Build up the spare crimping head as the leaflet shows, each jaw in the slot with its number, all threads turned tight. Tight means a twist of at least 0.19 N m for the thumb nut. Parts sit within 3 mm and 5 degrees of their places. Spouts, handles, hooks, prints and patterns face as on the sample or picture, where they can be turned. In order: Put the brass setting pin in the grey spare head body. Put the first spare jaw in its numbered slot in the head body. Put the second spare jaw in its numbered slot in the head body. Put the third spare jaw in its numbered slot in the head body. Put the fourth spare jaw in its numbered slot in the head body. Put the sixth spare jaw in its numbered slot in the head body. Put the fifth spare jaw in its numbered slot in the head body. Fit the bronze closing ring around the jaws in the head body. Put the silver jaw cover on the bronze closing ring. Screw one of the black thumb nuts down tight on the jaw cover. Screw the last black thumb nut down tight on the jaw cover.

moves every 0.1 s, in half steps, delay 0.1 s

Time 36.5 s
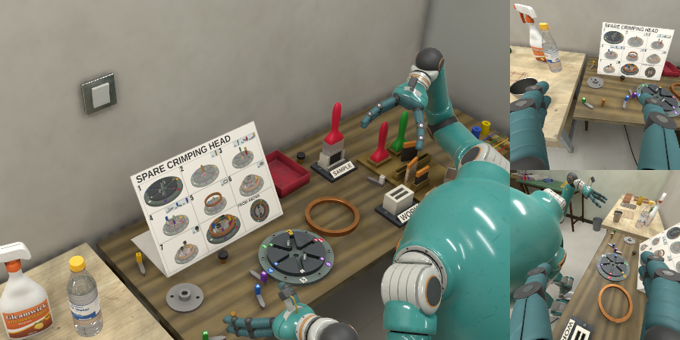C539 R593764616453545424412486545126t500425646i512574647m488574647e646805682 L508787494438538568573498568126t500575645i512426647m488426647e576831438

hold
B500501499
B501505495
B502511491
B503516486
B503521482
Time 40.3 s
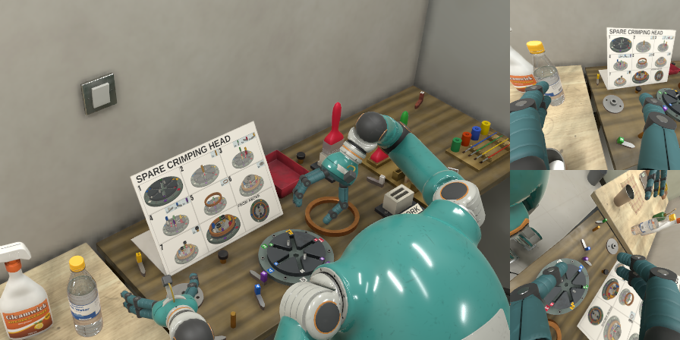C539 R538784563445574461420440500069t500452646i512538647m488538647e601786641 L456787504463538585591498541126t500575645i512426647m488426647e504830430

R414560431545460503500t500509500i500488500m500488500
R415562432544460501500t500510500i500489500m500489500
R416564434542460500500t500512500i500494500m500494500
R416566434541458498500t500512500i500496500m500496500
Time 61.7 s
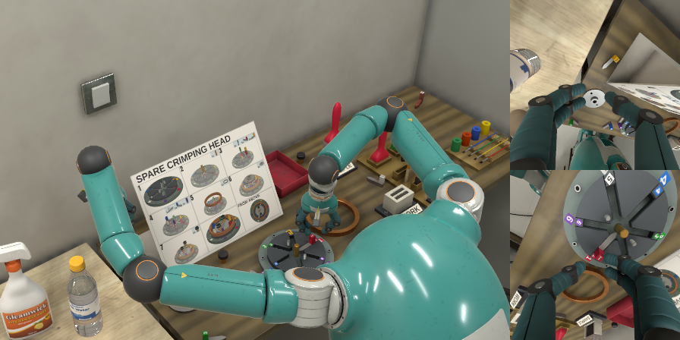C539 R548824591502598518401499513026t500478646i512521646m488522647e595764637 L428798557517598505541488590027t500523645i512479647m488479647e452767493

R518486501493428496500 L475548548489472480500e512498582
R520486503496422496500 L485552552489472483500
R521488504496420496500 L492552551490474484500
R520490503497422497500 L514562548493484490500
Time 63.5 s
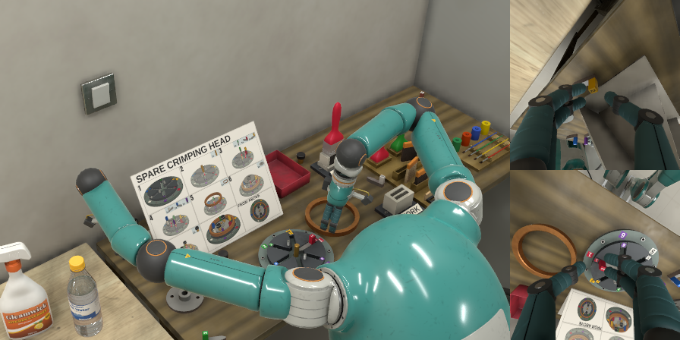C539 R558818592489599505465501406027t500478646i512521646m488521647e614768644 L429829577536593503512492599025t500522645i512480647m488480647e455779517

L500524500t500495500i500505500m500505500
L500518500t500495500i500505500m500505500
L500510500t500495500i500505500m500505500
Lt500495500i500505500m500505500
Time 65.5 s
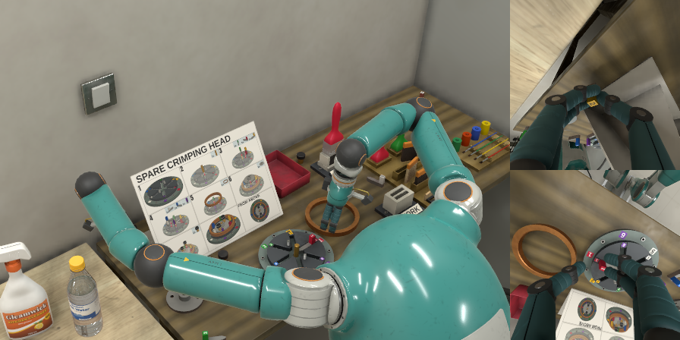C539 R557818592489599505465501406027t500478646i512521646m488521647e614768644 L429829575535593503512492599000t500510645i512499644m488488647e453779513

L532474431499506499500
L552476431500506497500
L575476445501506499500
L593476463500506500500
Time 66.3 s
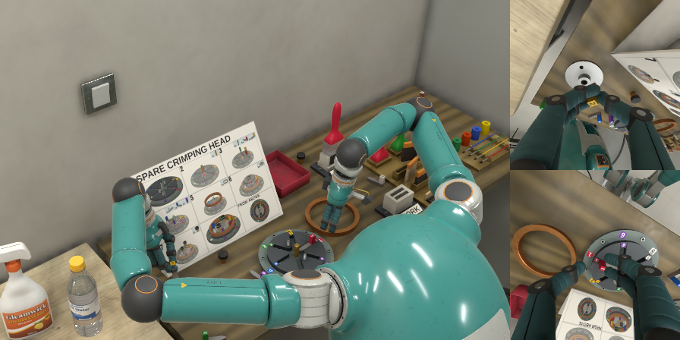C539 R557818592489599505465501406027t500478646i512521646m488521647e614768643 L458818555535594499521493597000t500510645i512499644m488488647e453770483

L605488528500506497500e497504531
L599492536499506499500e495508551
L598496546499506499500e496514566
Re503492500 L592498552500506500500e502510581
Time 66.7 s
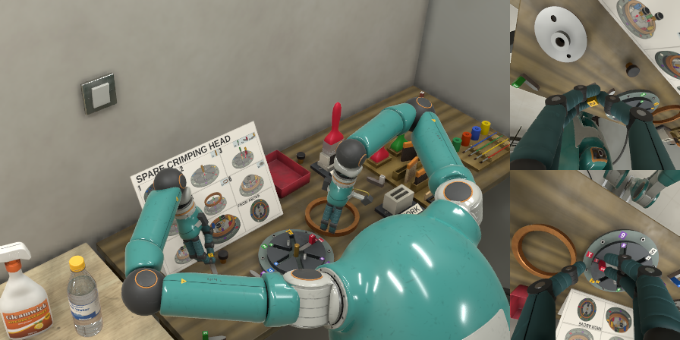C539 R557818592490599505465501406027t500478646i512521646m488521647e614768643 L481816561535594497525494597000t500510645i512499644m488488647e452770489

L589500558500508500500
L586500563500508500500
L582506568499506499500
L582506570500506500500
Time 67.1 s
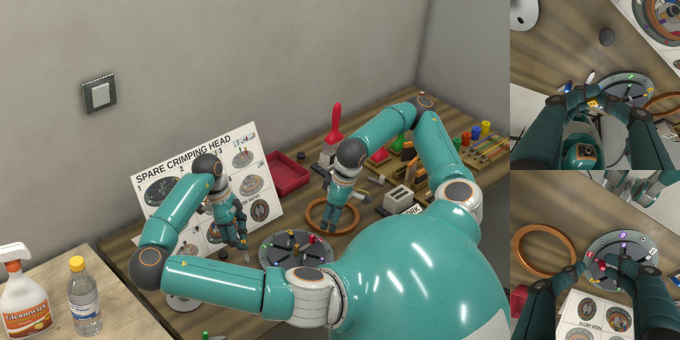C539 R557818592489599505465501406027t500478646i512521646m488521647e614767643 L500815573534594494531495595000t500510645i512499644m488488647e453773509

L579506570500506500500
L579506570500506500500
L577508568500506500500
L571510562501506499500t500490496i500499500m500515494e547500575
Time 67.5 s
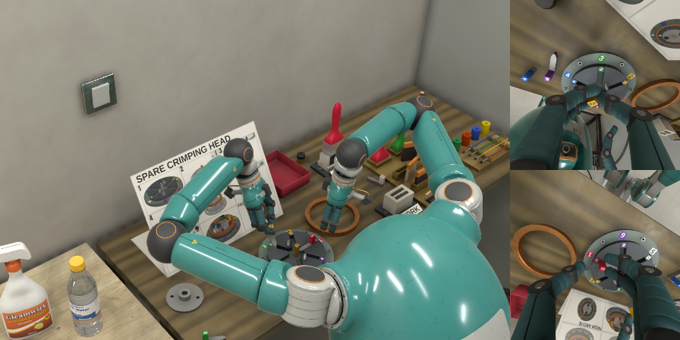C539 R557818592489599505465501406027t500478646i512521646m488521647e614767643 L516817587535593492535495594000t500510645i512499644m488488647e461776531

L554522548
L537536531
L517538514500500500500
L504528504
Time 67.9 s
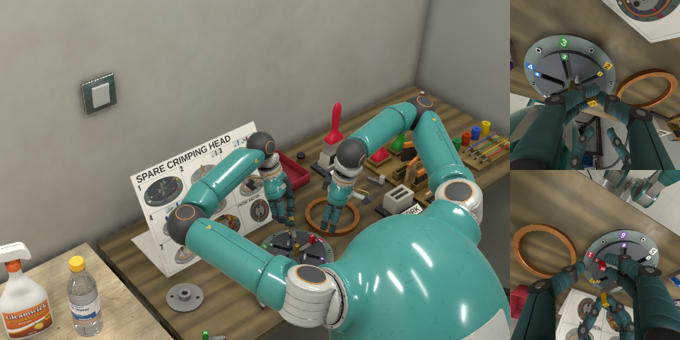C539 R558818592489599505465501406027t500478646i512521646m488521647e614767643 L529821599535593491538495592000t500510645i512499644m488488647e469778544

L500516500
hold
hold
hold
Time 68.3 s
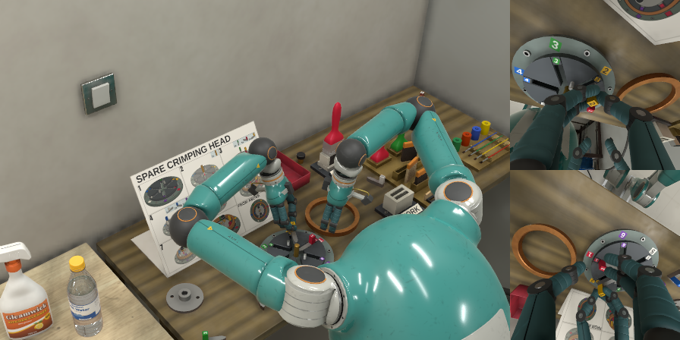C539 R557818592489599505465501406027t500478646i512521646m488521647e614767643 L530826601535593491538495592000t500510645i512499644m488488647e469780545

hold
L499500499
L500502494500500503500m500516493
L499504493501500504500
L500506494
L500508497500500503500
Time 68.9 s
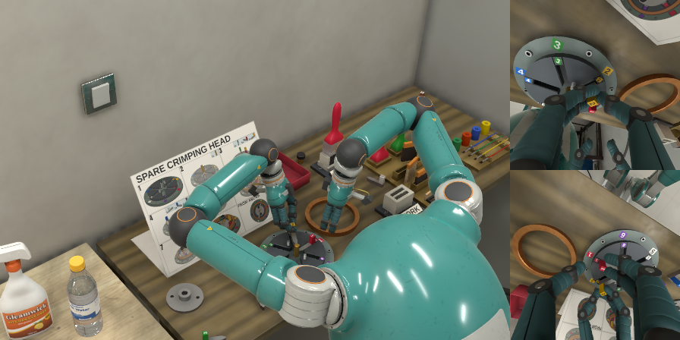C539 R557818592489599505465501406027t500478646i512521646m488521647e614767643 L530826600533594491538495592000t500510645i512499644m488488647e469780544

L499510499
L500510500
L500510500
L500510500
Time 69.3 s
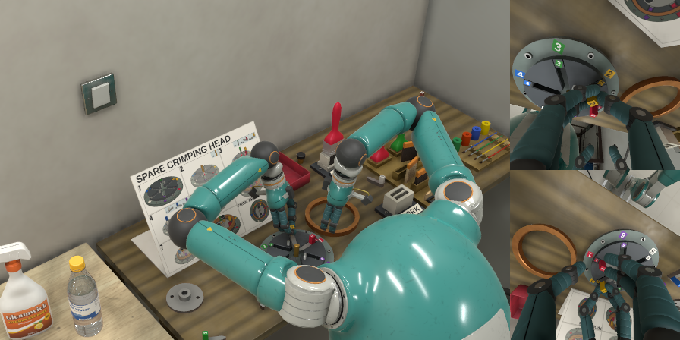C539 R557818592489599505465501406027t500478646i512521646m488521647e614767643 L530828599532594491538496592000t500510645i512499644m488488647e469781544

L500510500
L500508500
L500508500
L500508500
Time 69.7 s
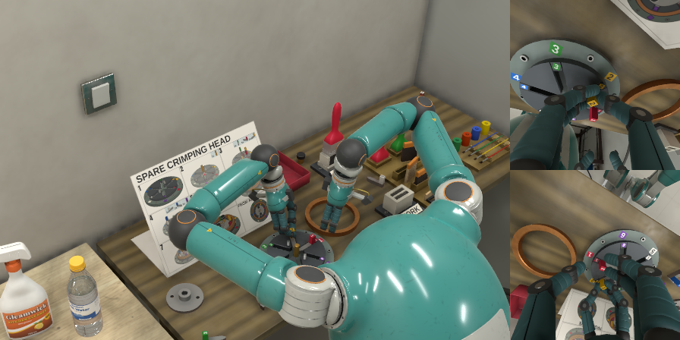C539 R557818592489599505465501406027t500478646i512521646m488521647e614767643 L530831599532594491538496592000t500510645i512499644m488488647e469782544

hold
hold
R487498487500500503500 Lt500493497m500513495
R473496473499500504500 Lt500498499m500504498
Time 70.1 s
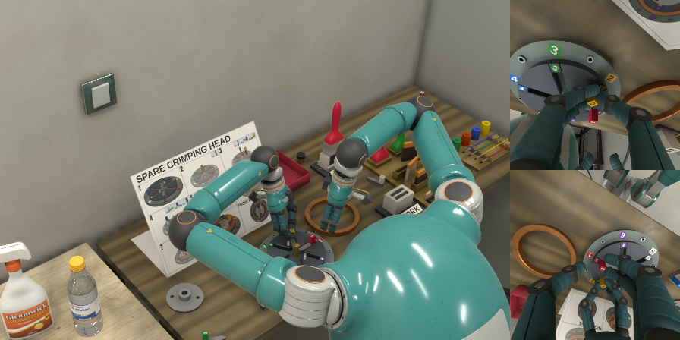C539 R557818592489599505465501406027t500478646i512521646m488521647e614767643 L530832599532594491538496592000t500510645i512499644m488488647e469782544

R457496458499500507500 Lt500501500i500499500m500499500
R446494449497500508500 Lt500502500i500497500m500498500
R436492439496500510500 L500498500t500503500i500496500m500497500
R429490432496500513500 L500496500t500504500i500495501m500496500
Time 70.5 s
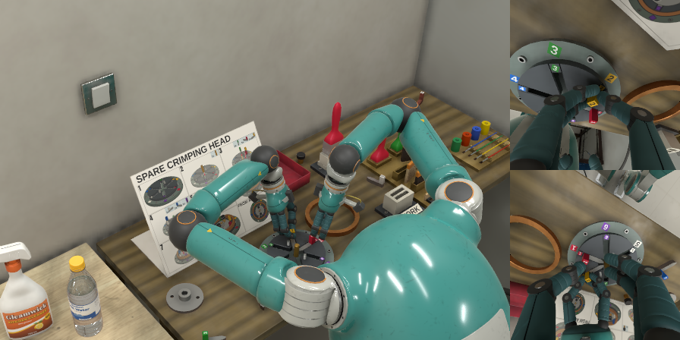C539 R551818585485599504465499406027t500478646i512521646m488521647e602767641 L530832599532594491538496592002t500511645i512498644m488486647e469782544

R426490430496500513500 L500486500t500511500i500485502m500491499
R426494427496500513500 L497474500t500508500i500485502m500494499
R426496427496500513500 L487458496501496501500i500488502
R423498427496502513500e426492447 L473448487501490504500
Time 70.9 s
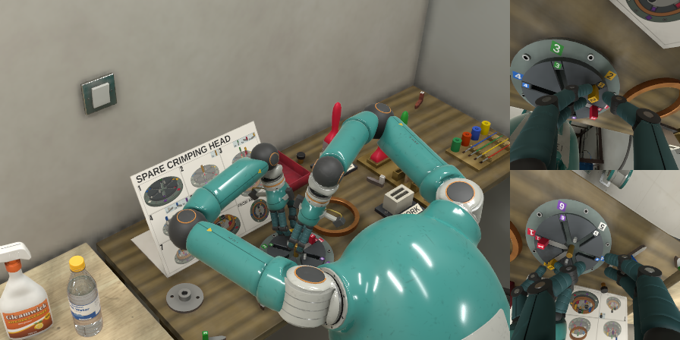C539 R533816568476597501465492407027t500478646i512521646m488521647e584767632 L530829599532594491538496592021t500521645i512486645m488479647e469781544

R423500427494502511500 L452450478503474514500i500497501
R423502427493500510500 L433456468507456524500
R425506428493498507500 L414456456511442528500
R426508430493498504500 L398454449514434528500i500499500
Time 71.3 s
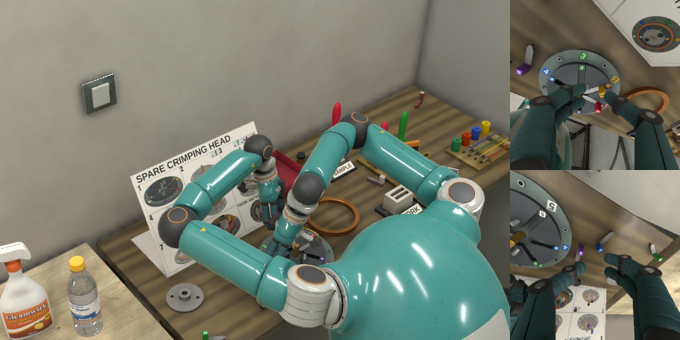C539 R516816552469595497465486407027t500478646i512521646m488521647e568766619 L520818595523597500519496598026t500522645i512480647m488478646e463772536

R425512428492500503500 L388456448518430527500
R423516430489500503500 L384458447520428523500
R425518431489498503500 L378464444510426513500e478468386
R426518430490498501500 L368470442501422501500e488474393
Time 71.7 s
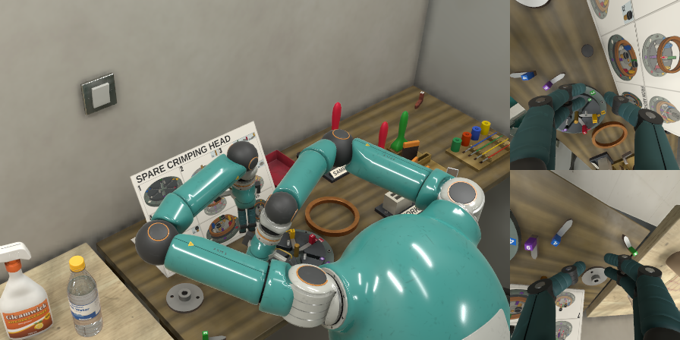C539 R500818535467594491466479408027t500478646i512521646m488521647e556770605 L496808583499598519470482594026t500522645i512479647m488478646e455763512

R429516432492500503500 L370480444497424494500
R433518439492500503500 L375488447494426492500
R448524451492500503500 L397492457494436494500
R460528463 L419496465494448497500
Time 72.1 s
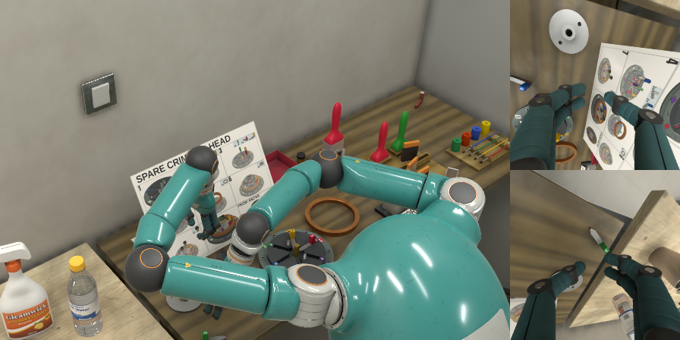C539 R484822520467593485467473410027t500478646i512521646m488521647e549774588 L467803570492599515423484562026t500522645i512479647m488478646e454759491

R477528480 L446500478496466499500
R493526493 L463504486497482500500
R500516500499500501500 L482504493500492500500
R500506500 L493502499500498500500
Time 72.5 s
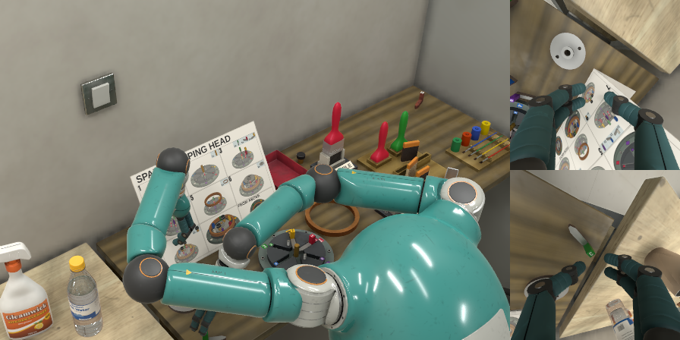C539 R478828515466592483467471410027t500478646i512521646m488521647e547778582 L454803564490599509408488538026t500522645i512479647m488478646e454759486

L497500500
hold
hold
hold
R501510501t500505500i500496500m500494500e501498504
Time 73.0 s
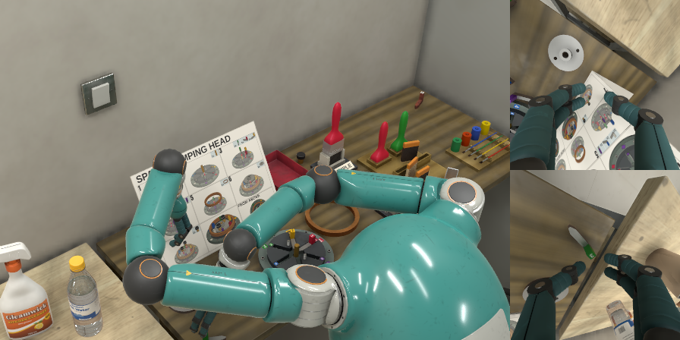C539 R478829515466592482467470410027t500478646i512521646m488521647e547778582 L453804564490599509408488537026t500522645i512479647m488478646e454759485

R501522501
R500524500t500505500i500495500m500494500
R500522500500498500500t500505500i500495500m500494500
R500516500t500505500i500495500m500494500
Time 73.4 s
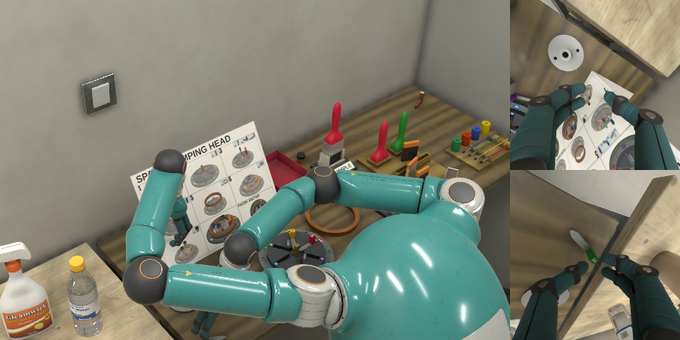C539 R478832515466592482467470410017t500482646i512517646m488516647e547780582 L453804564490599509408488537026t500522645i512479647m488478646e454760485

R500510500t500505500i500495500m500494499
Rt500505500i500495500m500494499
Rt500505500i500495500m500494500
Rt500501500i500500499m500495500
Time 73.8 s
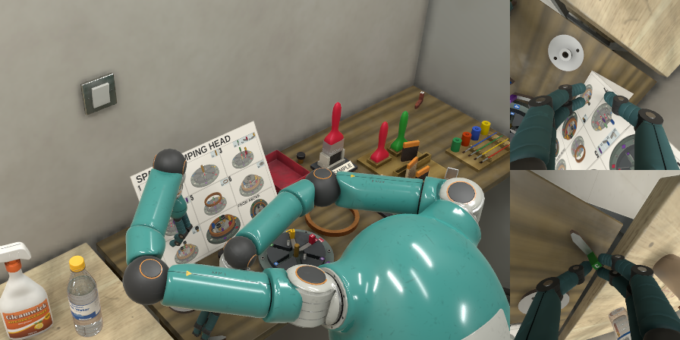C539 R478835515466592482468470410007t500487646i512513647m488510647e547781582 L453803564490599509408488537026t500522645i512479647m488478646e454760485

Rt500504498i500497498m500499499
Rt500508496i500493497m500497497
Rt500512494i500489496m500494496
Ri500488496
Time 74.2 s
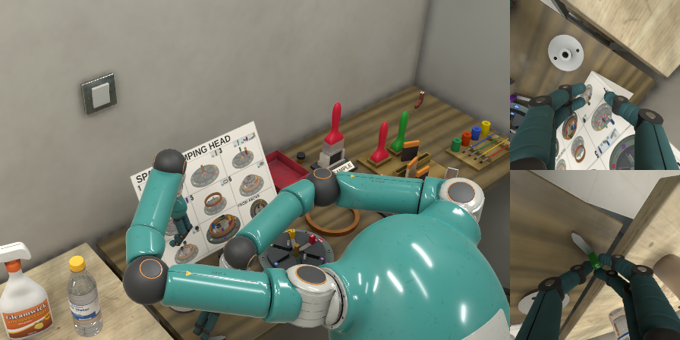C539 R478835515466592482468470410002t500490646i512512646m488505646e547781582 L453803564490599509408488537026t500522645i512479647m488478646e454760485

hold
hold
R500486500
R501472501
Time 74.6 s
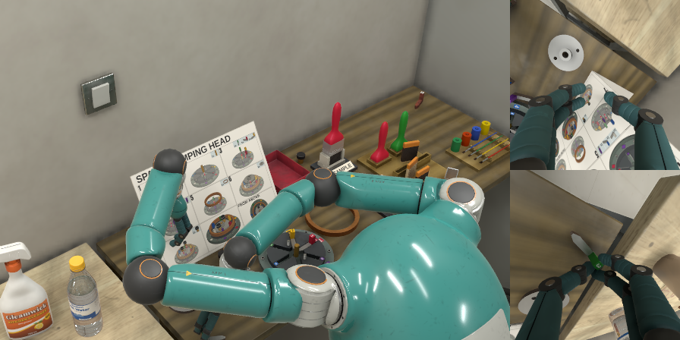C539 R478835515466592482468470410000t500492644i512512647m488501644e547781582 L453803564490599509408488537026t500522645i512479647m488478646e454760485

R509460517500504500500
R518456532501508499500
R533460555503512497500
R544470572503516497500e524474566
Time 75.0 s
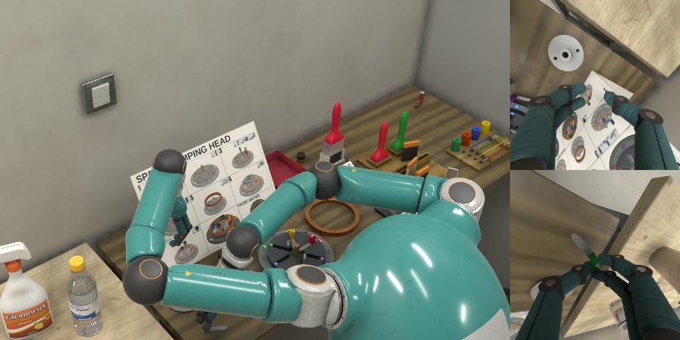C539 R480827519465592483465471411000t500492644i512512647m488501643e548777586 L453803564490599509408488537026t500522645i512479647m488478646e454760485

R548472582503520497500
R550474586504520499500i500487495
R550478586504520499500
R550478589503520497500
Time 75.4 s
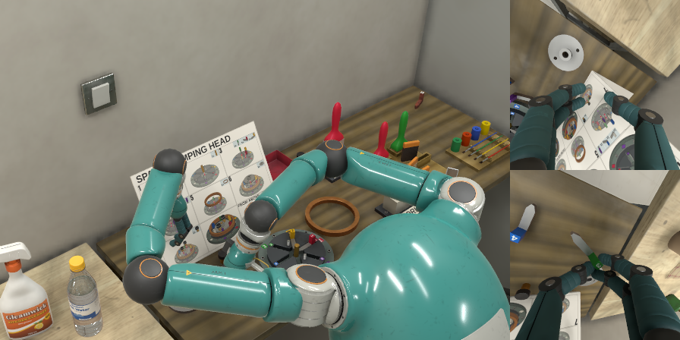C539 R489821534465593489454473415000t500492644i512512647m488501643e555772602 L453803564490599509408488537026t500522645i512479647m488478646e454759485

R553484589503520497500
R553490589501520499500e557488568
R551494590499518499500
R551498590496518499500
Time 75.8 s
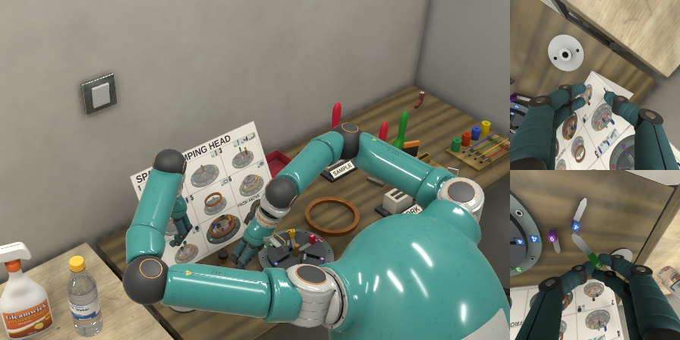C539 R502817556464593497440475424000t500492644i512512647m488501643e566770618 L453804564490599509408488537026t500522645i512479647m488478646e454759485

R553502589496520499500
R553506589496520499500
R550508586496518499500
R546512579497518500500
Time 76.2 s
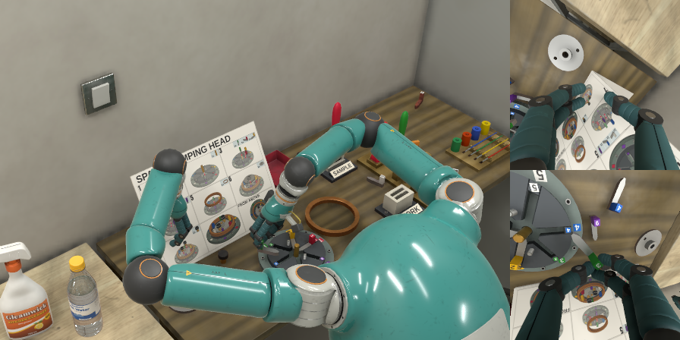C539 R513818576464593499430473434000t500492644i512512647m488501643e582772632 L453803564490599509408488537026t500522645i512479647m488478646e454759485

R536522561497514500500
R523534540
R510534518500502500500e520514508
R503528506
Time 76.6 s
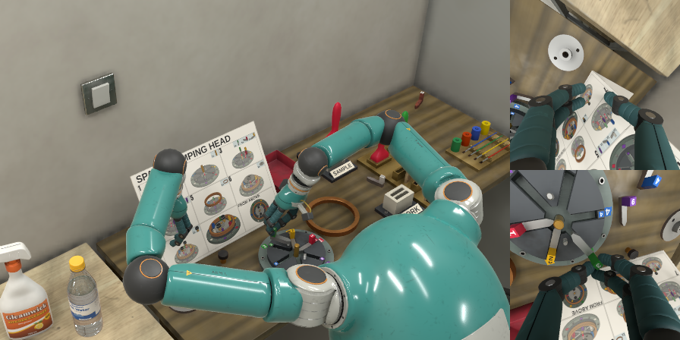C539 R521822589464593500424471442000t500492644i512512647m488501643e596776639 L453803564490599509408488537026t500522645i512479647m488478646e454759485

R499516501
hold
hold
Rt500509496i500486494
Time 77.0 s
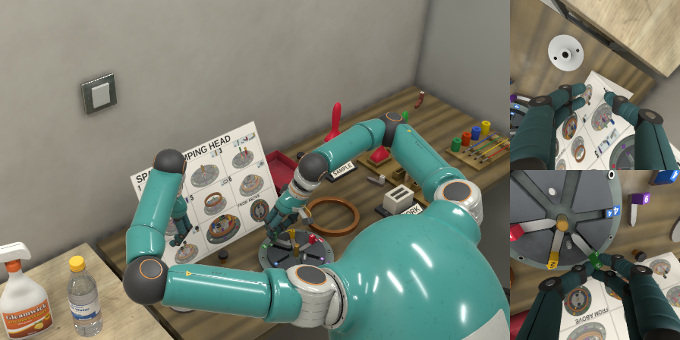C539 R521826590464593501424471442000t500492644i512512647m488501643e597778640 L453803564490599509408488537026t500522645i512479647m488478646e454760485

hold
hold
R503500500499500499500
R506502500494498500500
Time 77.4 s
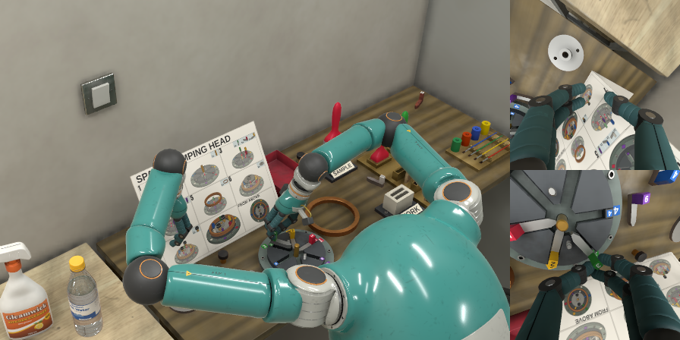C539 R521826590464593501424471442000t500491645i512512647m488501643e597778640 L453803564490599509408488537026t500522645i512479647m488478646e454760485

R507504499493496501500
R507506499494496500500
R506508497494496500500
R503510500
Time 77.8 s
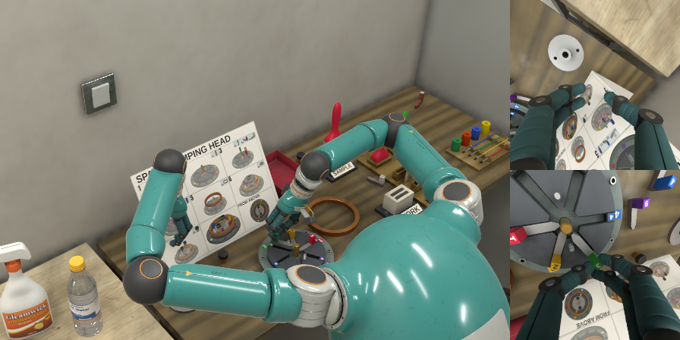C539 R522827590464593496425469442000t500491645i512512647m488501643e599779641 L453803564490599509408488537026t500522645i512479647m488478646e454760486

R501510501
R500512500
R500512500
R500512500
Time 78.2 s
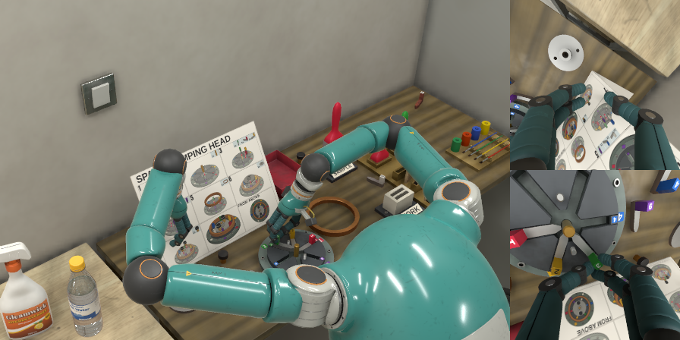C539 R523829590464593494426468441000t500491645i512512647m488501643e601781641 L453803564490599509408488537026t500522645i512479647m488478646e454760486

R500510500
R500510500
R500508500
hold
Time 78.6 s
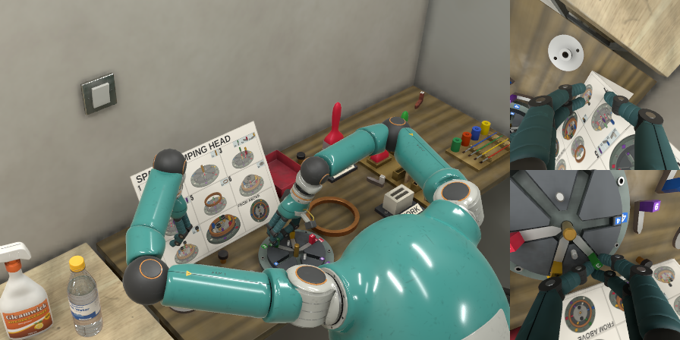C539 R523832590464593494426468441000t500491645i512512647m488501643e601783641 L453803564490599509408488537026t500522645i512479647m488478646e454760486

hold
R500502500499500499500t500504498i500493497m500499499 L500500500
Rt500499500i500499500m500499500
Rt500499500i500501500m500502500
